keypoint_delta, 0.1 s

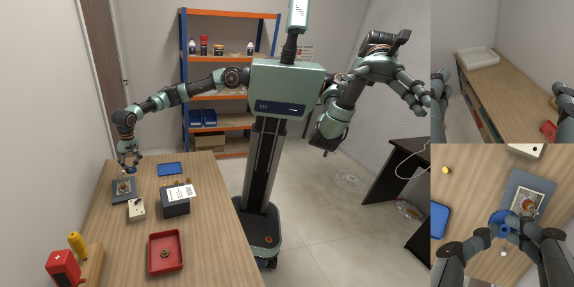R -349 596 753, -2 100 -3, -73 -3 -69, 6, tips 0 -12 145, 12 11 147, -12 11 147. L 341 117 409, -41 31 -86, -91 -12 39, 126, tips 0 75 145, 12 -74 147, -12 -74 147. Base. Camera 724, 3 52 86, 100 -5 0

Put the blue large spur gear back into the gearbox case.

R466499488495500496502500506t500505498i500495498m500496498 L499500499501500501501501501 B500500500
